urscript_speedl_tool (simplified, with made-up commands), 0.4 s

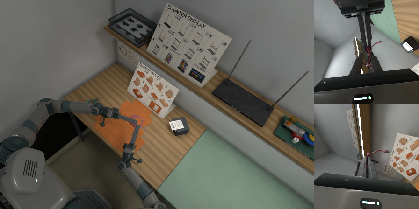R 6 1166 627, 27 -49 83, 15 87 47, 5. L -15 1147 652, 95 0 -30, 15 88 46, 28. Base. Camera 2308, 9 82 57, 99 -11 0

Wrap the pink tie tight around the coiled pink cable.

right: speedl(in_tool([0.000, 0.000, 0.000, 0.00, 0.00, 0.00]), a=5)
right: rq_move(255)
left: speedl(in_tool([0.032, 0.009, -0.002, 0.00, 0.00, 0.00]), a=5)
left: rq_move(214)
set_base([0.000, 0.000, 0.000])
